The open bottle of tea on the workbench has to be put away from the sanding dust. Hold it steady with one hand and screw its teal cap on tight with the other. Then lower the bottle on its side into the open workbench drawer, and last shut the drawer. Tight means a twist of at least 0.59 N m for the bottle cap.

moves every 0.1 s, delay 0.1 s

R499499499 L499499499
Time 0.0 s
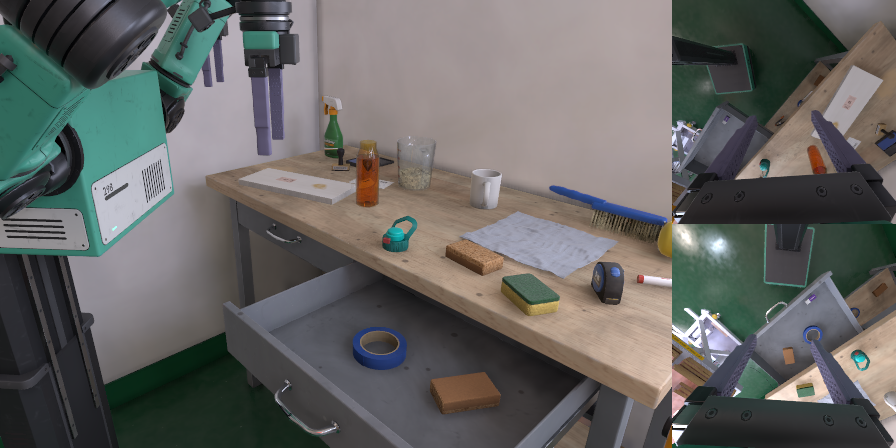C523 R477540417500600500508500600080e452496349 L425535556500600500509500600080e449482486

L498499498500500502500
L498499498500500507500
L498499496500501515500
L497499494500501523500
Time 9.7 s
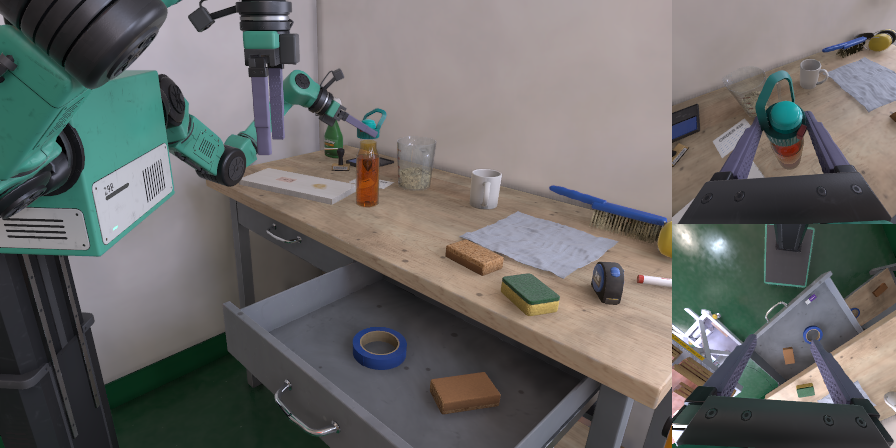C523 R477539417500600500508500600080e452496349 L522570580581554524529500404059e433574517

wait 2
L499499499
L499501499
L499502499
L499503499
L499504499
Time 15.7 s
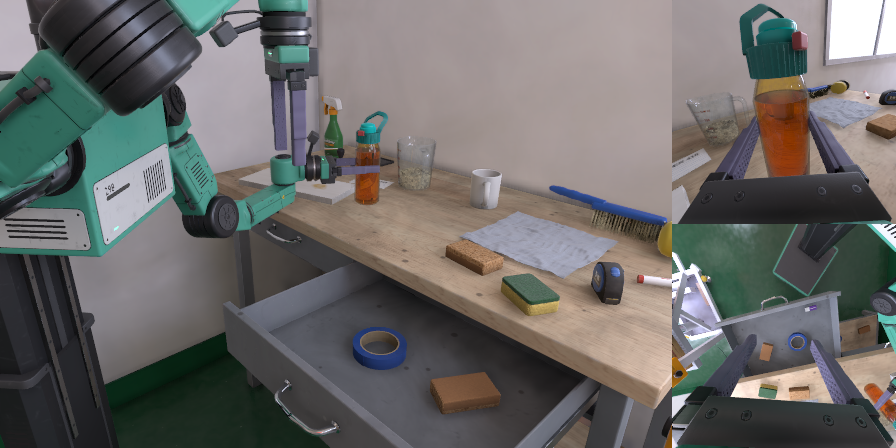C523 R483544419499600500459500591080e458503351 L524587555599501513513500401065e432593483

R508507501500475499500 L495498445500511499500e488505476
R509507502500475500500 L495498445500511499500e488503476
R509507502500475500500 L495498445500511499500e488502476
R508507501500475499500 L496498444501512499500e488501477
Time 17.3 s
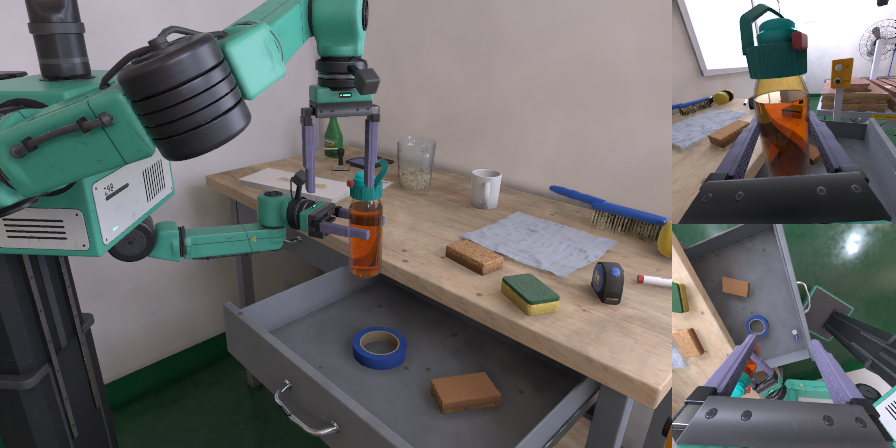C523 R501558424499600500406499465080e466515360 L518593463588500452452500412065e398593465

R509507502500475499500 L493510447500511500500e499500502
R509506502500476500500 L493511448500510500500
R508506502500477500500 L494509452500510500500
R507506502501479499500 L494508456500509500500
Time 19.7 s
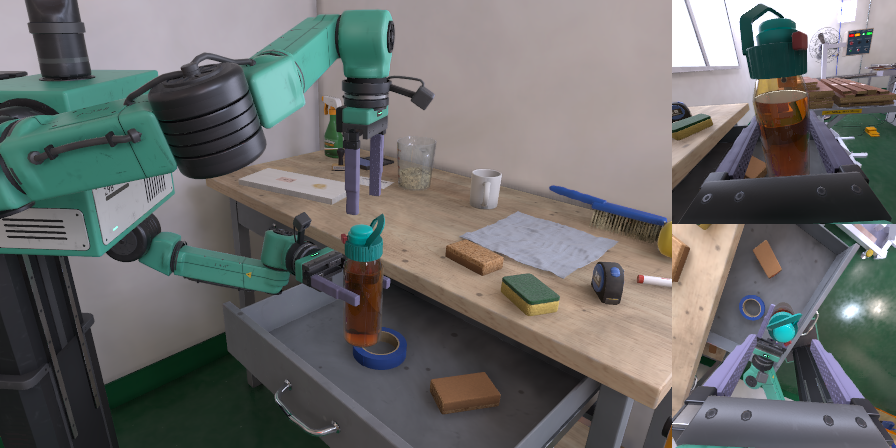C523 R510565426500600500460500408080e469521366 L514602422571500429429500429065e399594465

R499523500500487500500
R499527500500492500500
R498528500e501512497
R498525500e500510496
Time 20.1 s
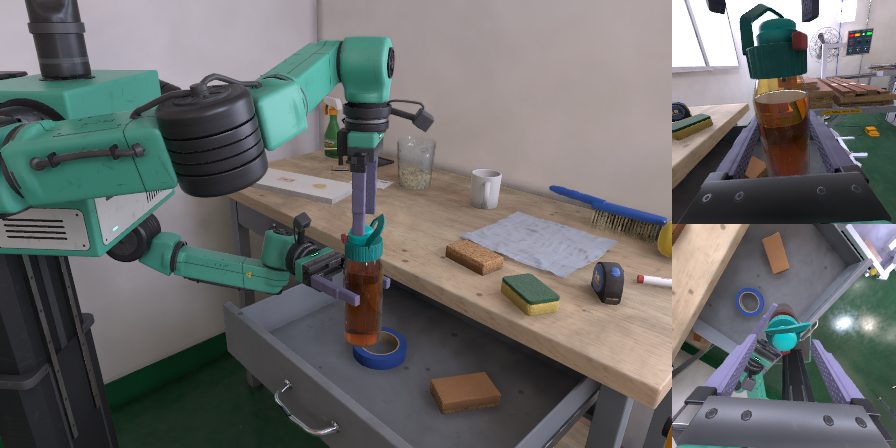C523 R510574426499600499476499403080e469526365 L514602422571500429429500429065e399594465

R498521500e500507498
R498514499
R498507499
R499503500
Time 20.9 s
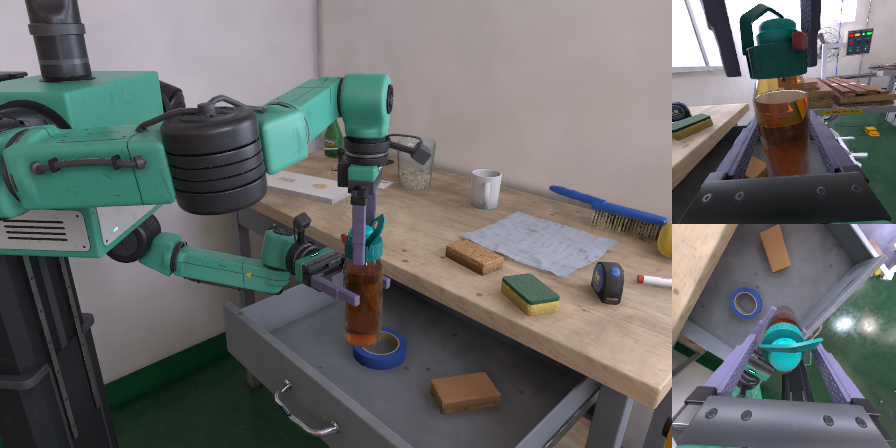C523 R510585426499600500476499403080e469529364 L514602422571500429429500429065e399594465

R498499499500500500460
R498499499499500500460
R498499499500500500490
R498499499500500500490
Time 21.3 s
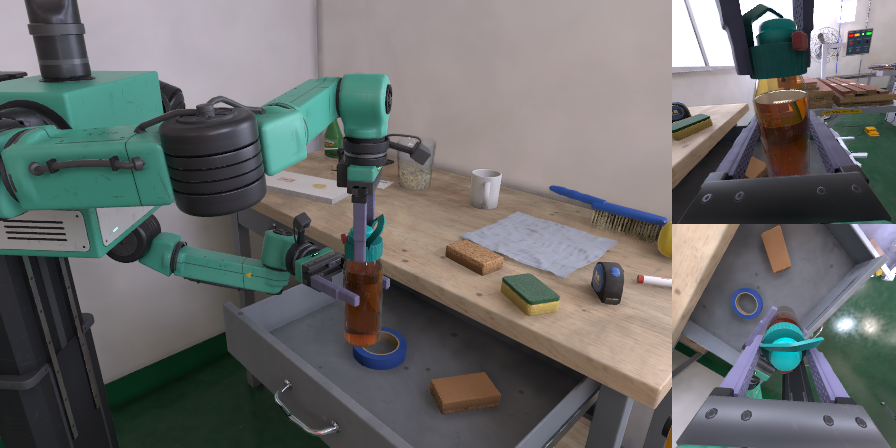C523 R510585426500600500476500403059e469529363 L514602422571500429429500429065e399594465

R498499499500500500490
hold
hold
hold
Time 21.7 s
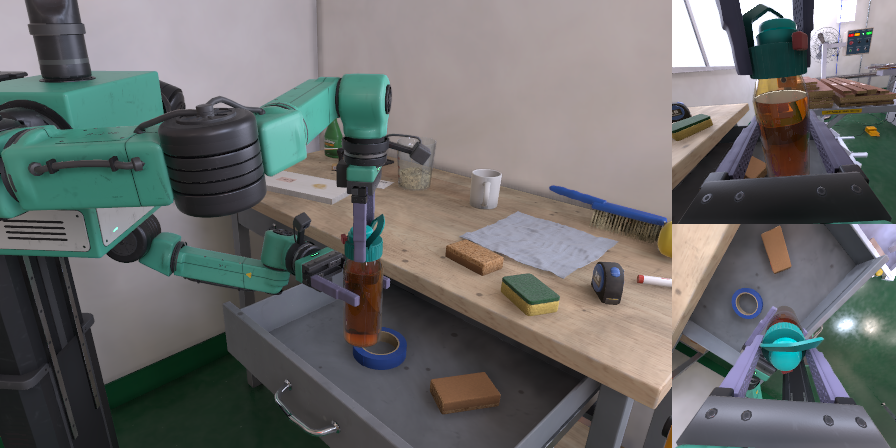C523 R510585426500600501476501403059e469529363 L514602422571500429429500429065e399594465

hold
R498499499499508500500
R498499499499517500500
R498499499500527501500
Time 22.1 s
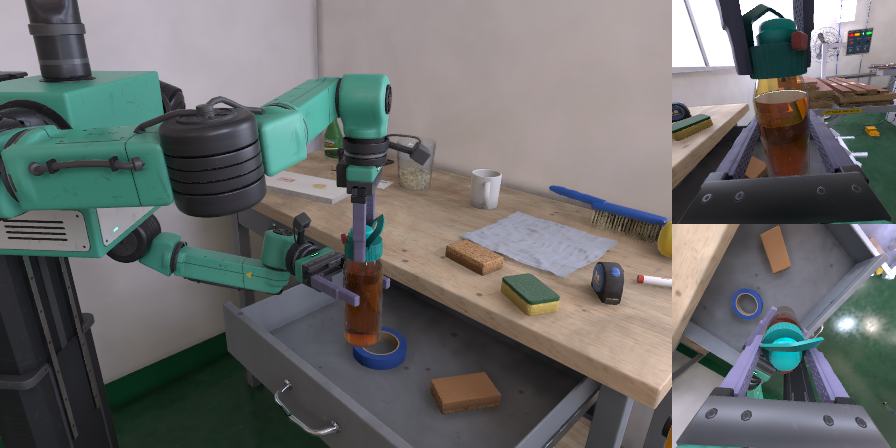C523 R510585426500600500472500404059e469529363 L514602422571500429429500429065e399594465

R498499499500536501500
R498499499499542500500
R498499500499544500500e500498502
R498499500500545500500
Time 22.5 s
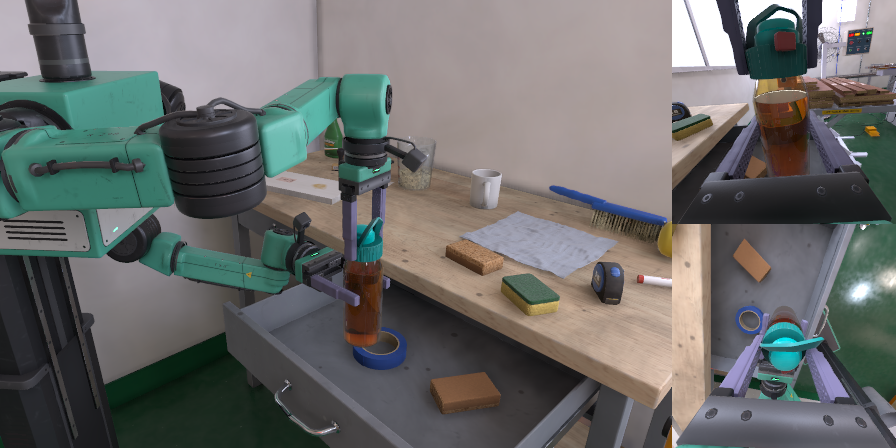C523 R510585426500600500429500429059e469530363 L514602422571500429429500429065e399594465

R498499499500545500500
R498499499500545500500e500497501
R499499499500545500500
R499499500500545500500
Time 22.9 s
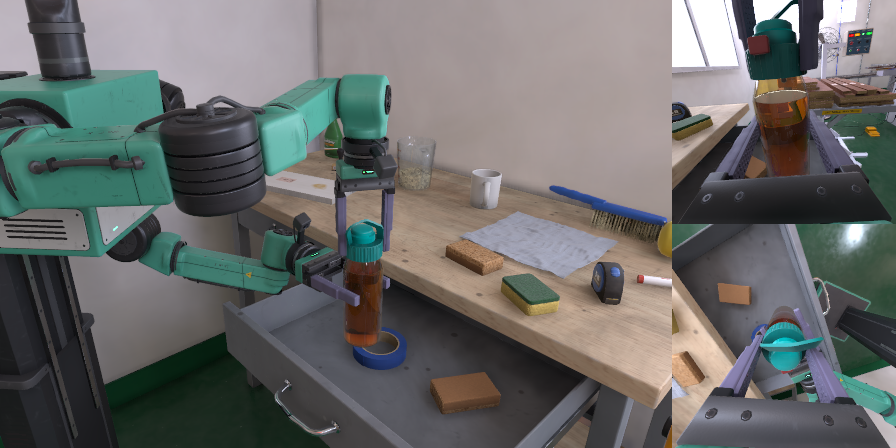C523 R510585426500600500401500488059e469529363 L514602422571500429429500429065e399594465

R498499500500545500500
R498499500500545500500e500497501
R499499499500545500500
R499499499500542500500
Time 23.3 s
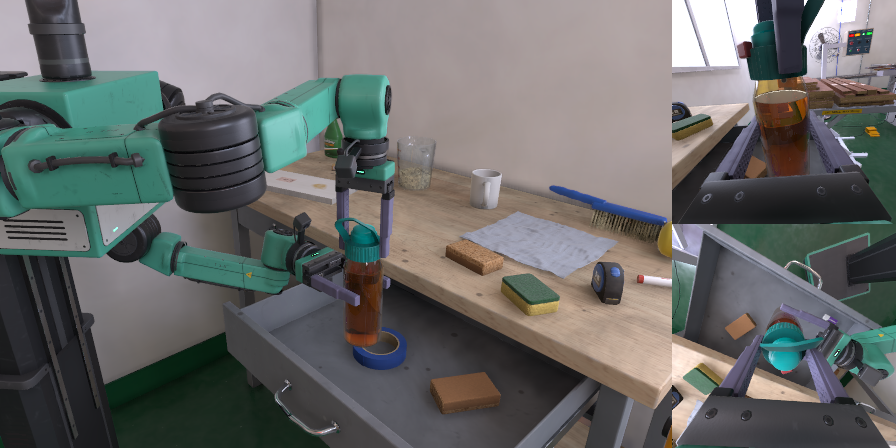C523 R510585426500600500415500553059e469528363 L514602423571500430430500429065e399594465

R499499499500536500500
R499499500500526500500
R499499500500516500521
R498499500500507499500
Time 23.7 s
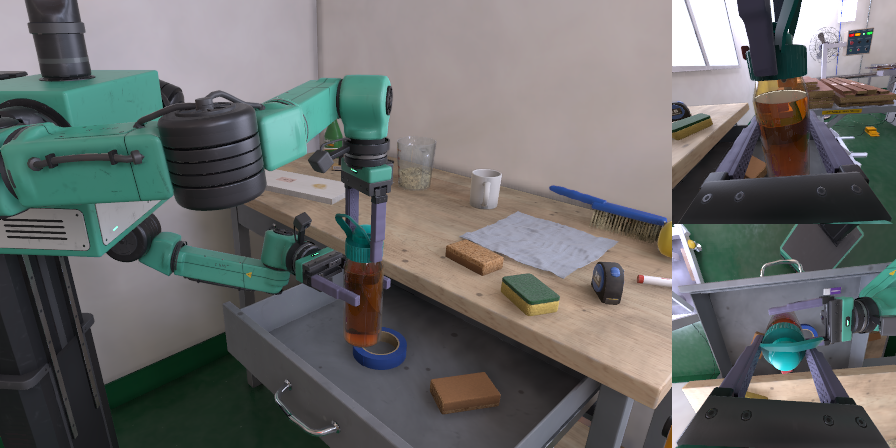C523 R510585426500600500453500588059e469528363 L514602422571500430430500429065e399594465

hold
hold
R499498499
R499493499
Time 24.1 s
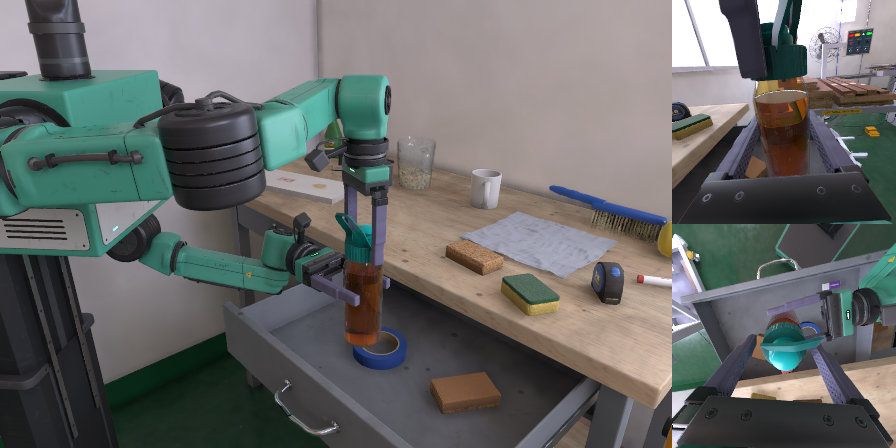C523 R510585426500600500459500591080e469528363 L514602422571500429429500429065e399594465

R498486500
R498475500e499487503
R498466500500499500500e498483504
R498465500500493500500e498484505
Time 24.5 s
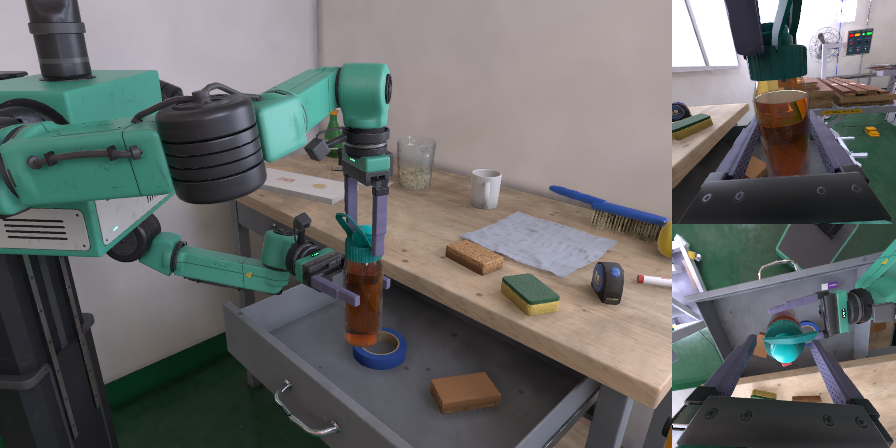C523 R510580426500600500459500591080e469525363 L514602422571500429429500429065e399594465

R498471499500484500500
R499482499500470500500
R498492500500458500500
R498497500500451500500
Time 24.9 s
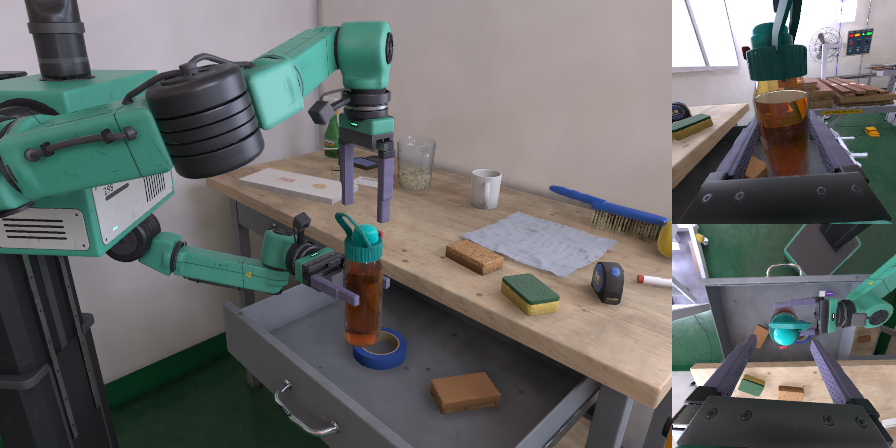C523 R510568426500600500437500578080e468520365 L514602423571500429429500429065e399594465

R498499500500448500500e501503502
R498499499500447500500
R498499500500446500500
R499502500500446500500
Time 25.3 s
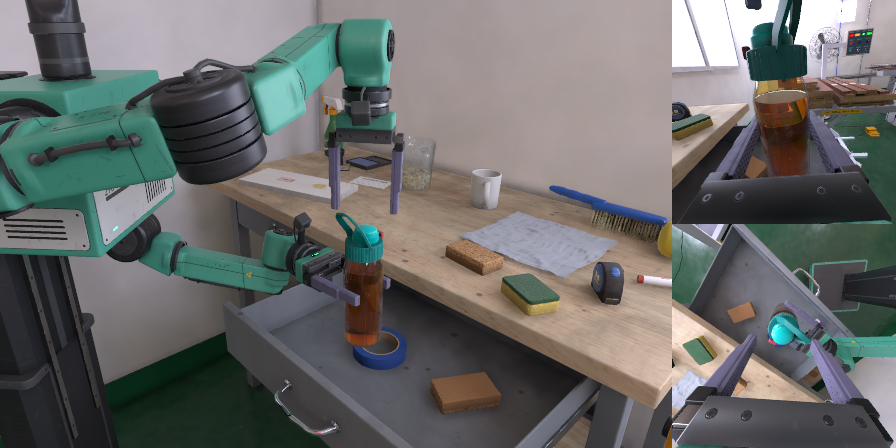C523 R510567426500600500401500514080e469522365 L514602422571500429429500429065e399594465

R499507499500446499500e501504500
R498516499500447499500e501507497
R498524499500447500500e501512497
R498530500500451500500
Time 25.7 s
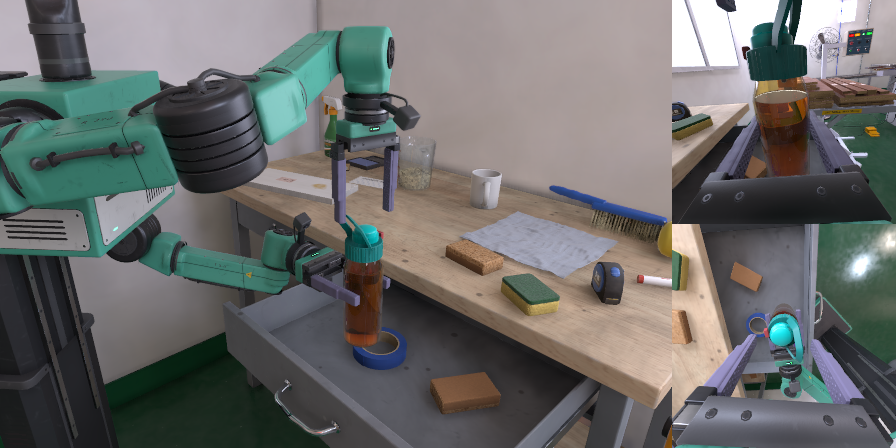C523 R510571426500600500421500439080e469524365 L514602423571500429429500429065e399594465

R499531500500457499500
R499524500500471499500
R498515499500484500460
R498506499501493500460
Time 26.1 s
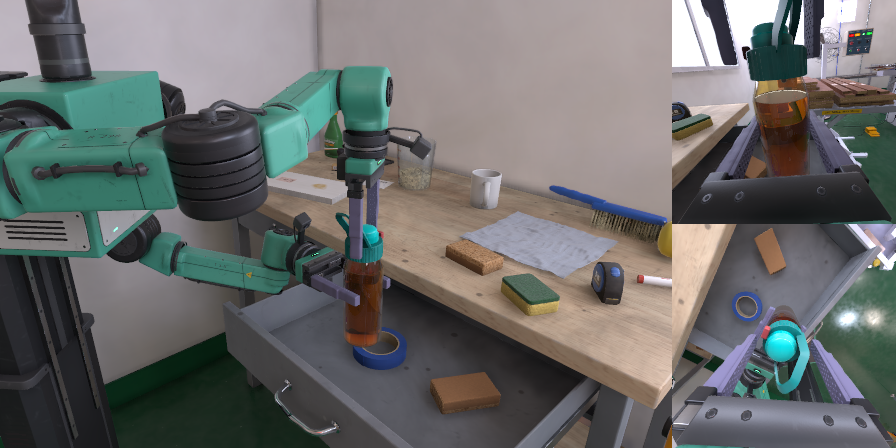C523 R510583426500600500471500404080e470531364 L514602422571500429429500429065e399594465

R498501500501498500460
R498499499500501500490
R499499500500501500490
R499499500500500499490 L499498500
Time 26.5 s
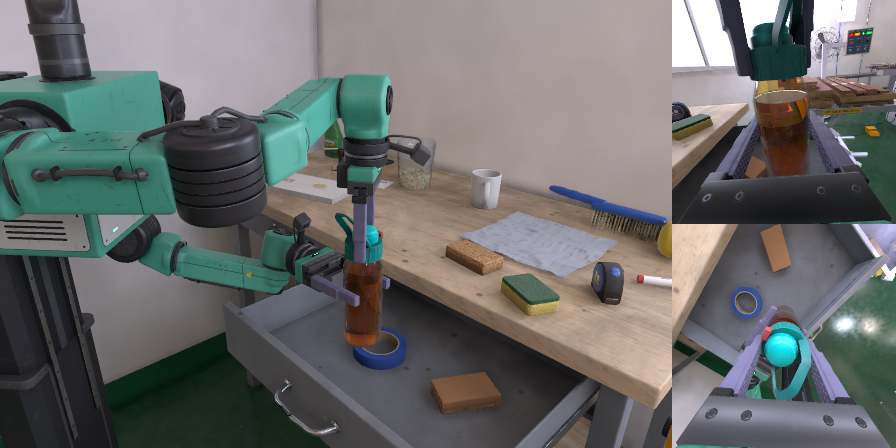C523 R510585426499600500477500403059e470532364 L514602422571500429429500429065e399594465

hold
hold
hold
hold
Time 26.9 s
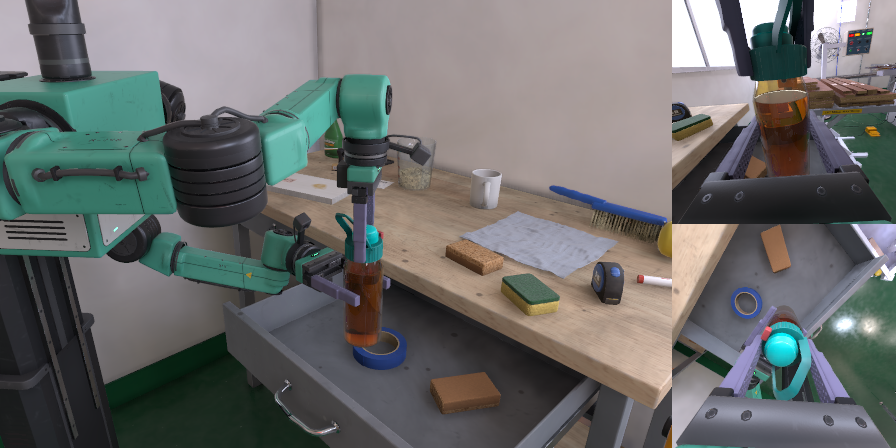C523 R510585426500600500477500403059e470532364 L514602422571500429429500429065e399594465

hold
R499499499500508500500
R499499499500517500500
R498499499500528500500
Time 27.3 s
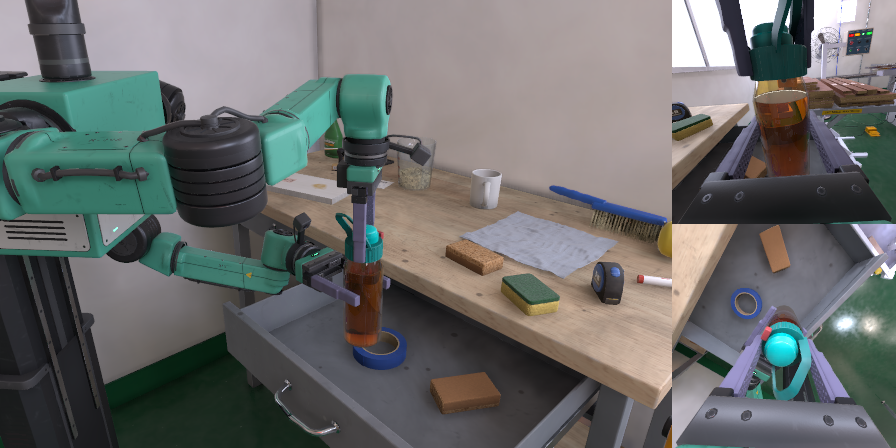C523 R510585426500600500472500404059e470532364 L514602422571500429429500429065e399594465

R498500500500536499500
R498500500500542499500e500496500
R499499499500546500500
R499499499500548500500
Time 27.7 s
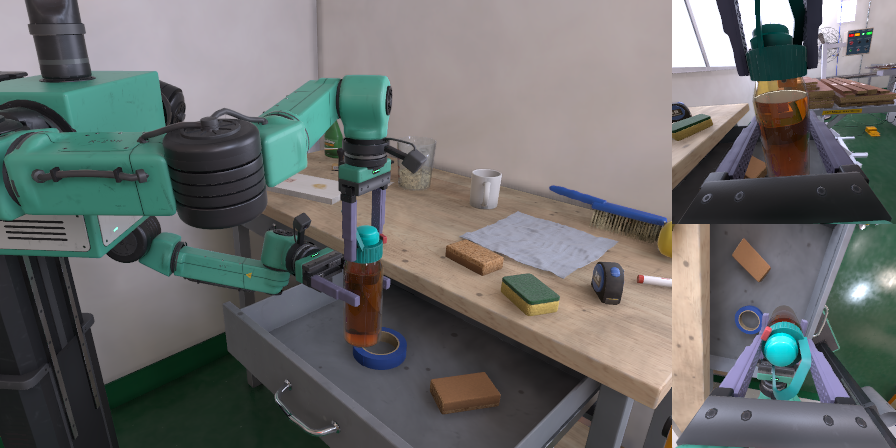C523 R510585426500600500429500429059e470532363 L514602422571500429429500429065e399594465

R499500500500549500500
R498500500499548499500
R498499499499548499500
R498499499500548500500e500497500
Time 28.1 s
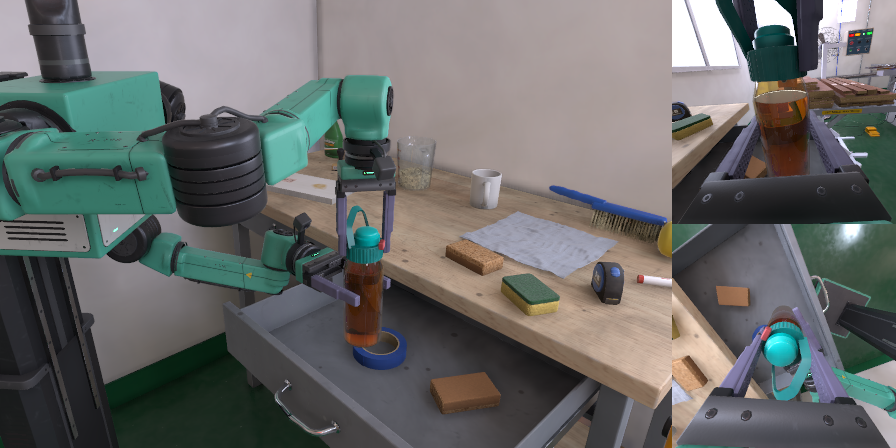C523 R510585426500600500400500493059e470532364 L514602422571500429429500429065e399594465

R499500499500548500500
R499500499499548500500
R499499500499549500500
R499499499499549500500
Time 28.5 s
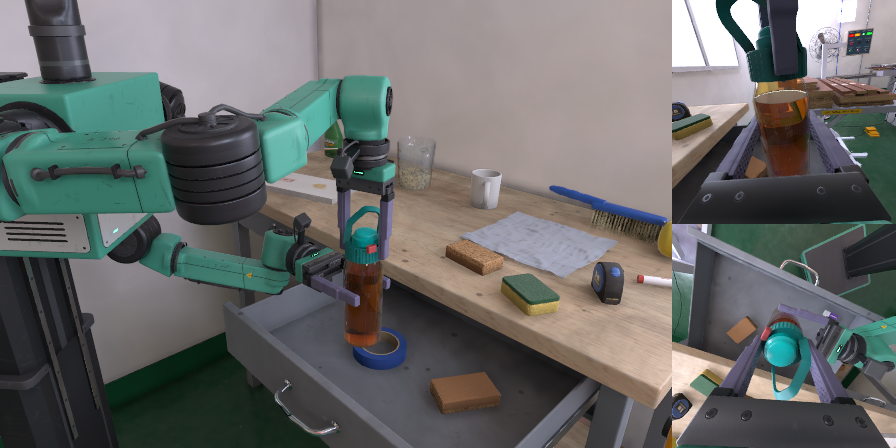C523 R510585426500600501420499560059e469531363 L514602422571500429429500429065e399594465

R498500499500548499500
R498500499500548499500e500497499
R498499499499548500500 L498498500500500500500
R499499499499548500500
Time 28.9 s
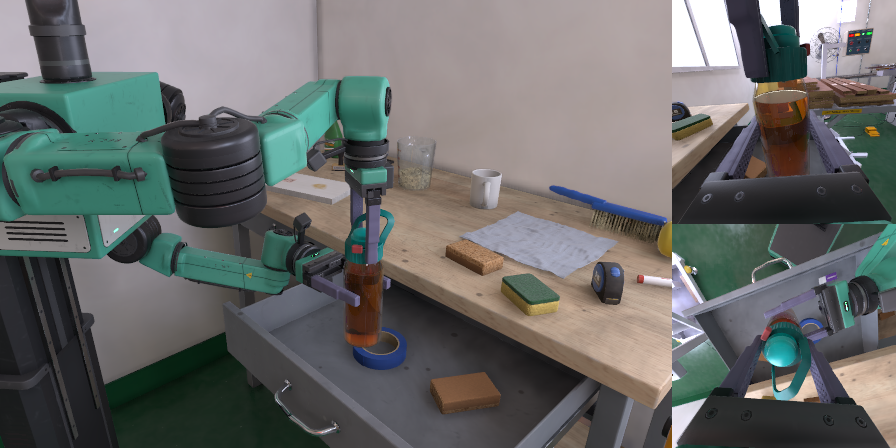C523 R510586426500600501480499598059e469531363 L514602422571500429429500429065e399594465

R499500500499548500500
R499499499500545500500
R498499499500541500500
R498499499499534500500
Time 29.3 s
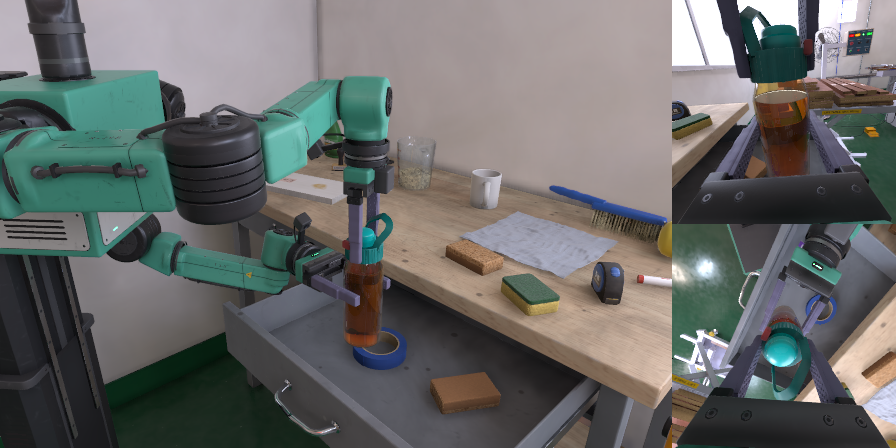C523 R510586426500600500548500588059e470531363 L514602422571500429429499429065e399594465

R498499499499527500500e500496502
R499499499500520500500
R499499499500516500500
R499499499500512500500 L499498500
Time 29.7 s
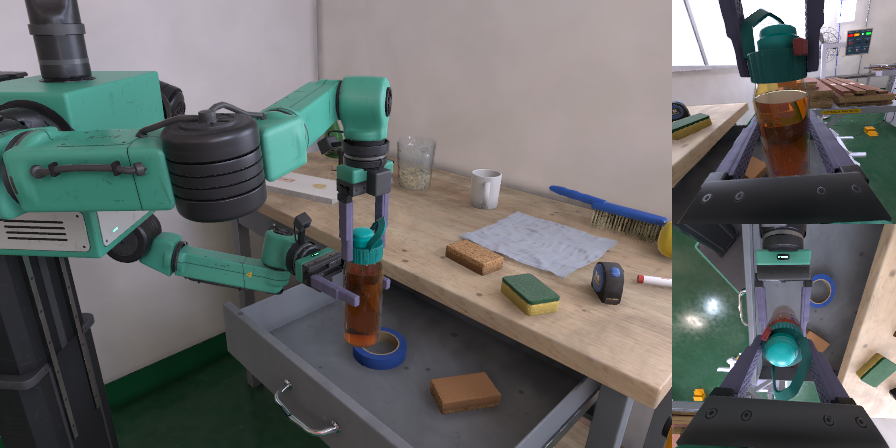C523 R510586426500600500579500561059e469531363 L514602422570501429429499430065e399594465

R499499500500511500500
R499499500500508500500 L500498501500494499500
hold
R498499499
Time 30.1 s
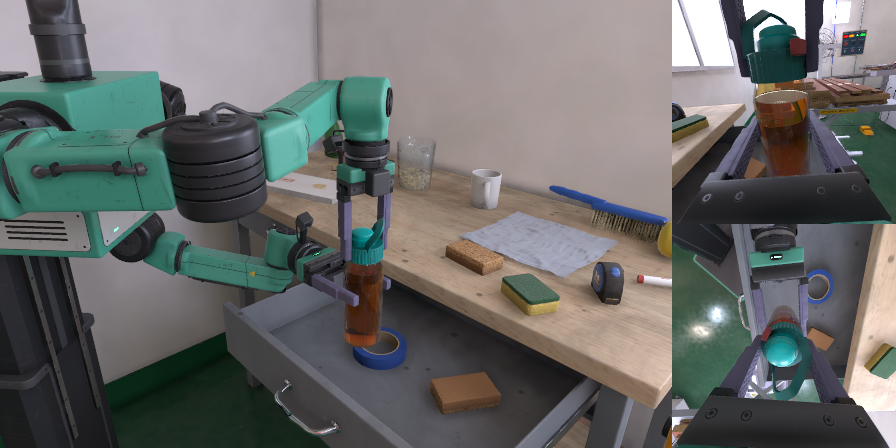C523 R510586426500600500584500554059e470531363 L514602422569500428428499431065e400594466

L499498500500495500500
hold
hold
R499499500500504499521 L499498501500496499500
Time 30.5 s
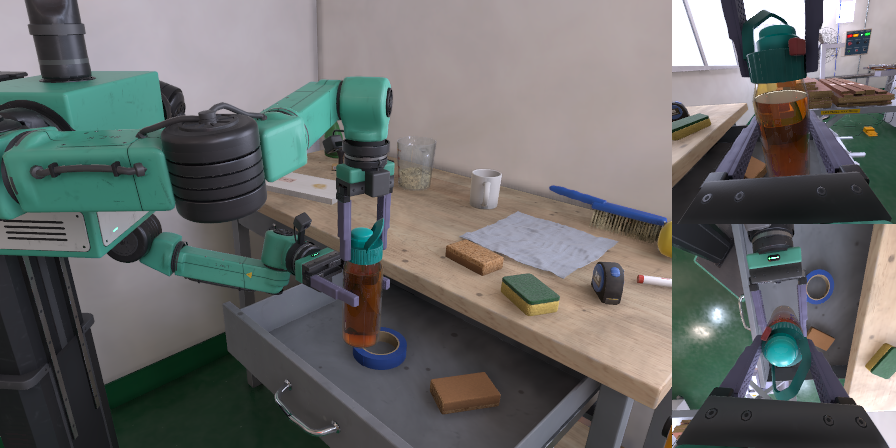C523 R510586426499600500585500553059e469531363 L513602422570500429429499430065e399594465

hold
L499498500
L499498498500500500500
R498498499 L499498499500502500500
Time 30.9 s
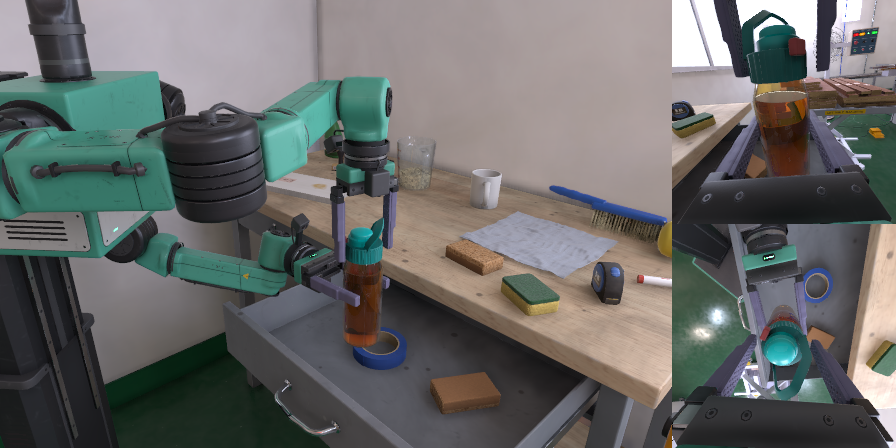C523 R510586426500600500586500551080e469531363 L514602423573500432432500427065e398593463

R498493500
R499485500 L499498500500501500500
R498472500 L498498500500501500500
R498461499
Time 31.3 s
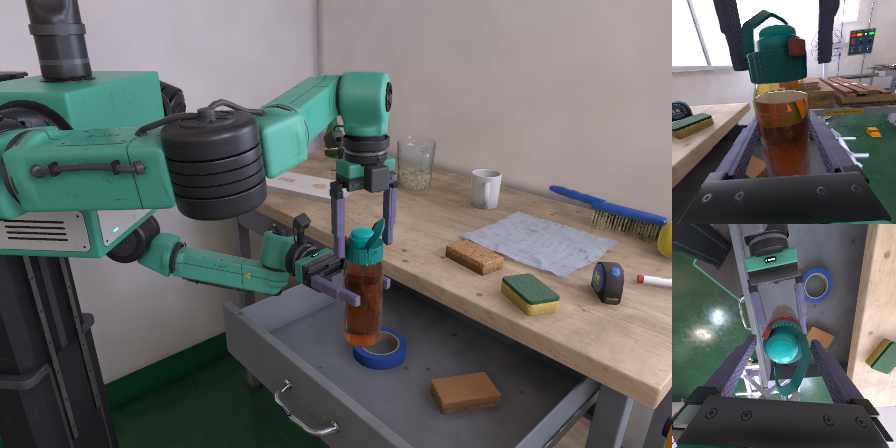C523 R510583426500600500586500550080e469530363 L514602422572500430430500428065e399594464

R497456498499499500500 L499499499502501501500
R496457494499497500500e496478501 L500500499504500504500
R492469480500491500500e493477484 L502502498508500508500
R487482465500485500500e490486467 L502503497512501511500
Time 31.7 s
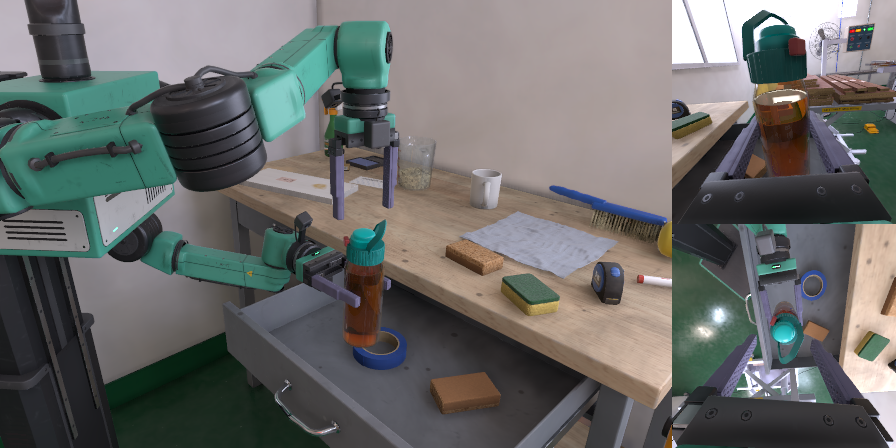C523 R509566425500600500585500552080e469522364 L514602422571504430430500429065e399594466

R484491456500481501500e488496459 L503504494516501515500e520504526
R483495453500479501500e483495458 L505505494519501519500e530504515
R483496454500480501500e481496460 L506508497522500522500e542504503
R484497458499482501500 L506510499525499525500e554502495
